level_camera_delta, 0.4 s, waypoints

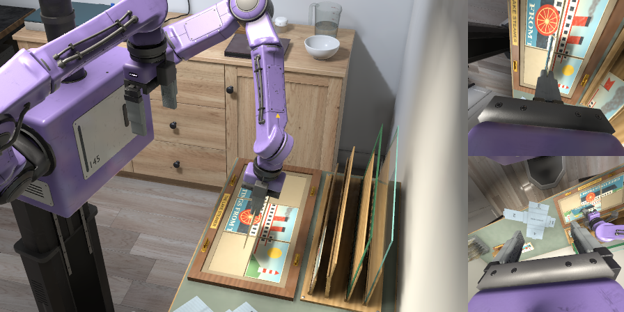R -155 564 902, 0 100 0, 45 0 89, 94. L 47 945 1060, -17 98 5, 95 18 -26, 1. Base. Camera 1068, -1 59 81, 100 1 0

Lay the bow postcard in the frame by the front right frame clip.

R500500500 L423535473503499514499 B500500500
